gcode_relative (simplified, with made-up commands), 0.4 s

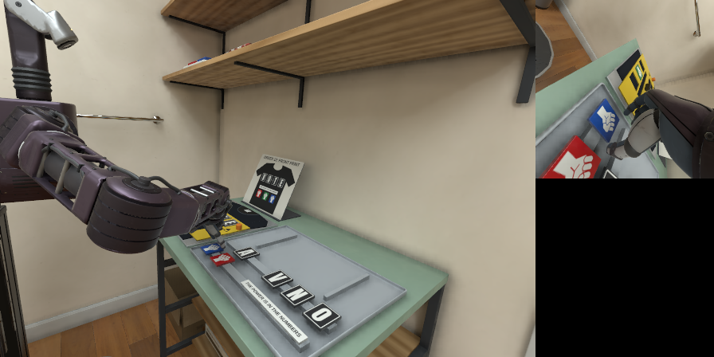R 444 -152 844, 39 2 -92, -6 100 0, 35, tips 13 7 104, 12 72 105, 5 36 62, -8 34 55, -18 33 50. Camera 180 -808 1186, 53 82 -21, 84 -53 6

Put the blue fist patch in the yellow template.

G91 G1 X0.2 Y-0.2 Z-11.7 A0.1 B-0.5 C0.0 S35.0
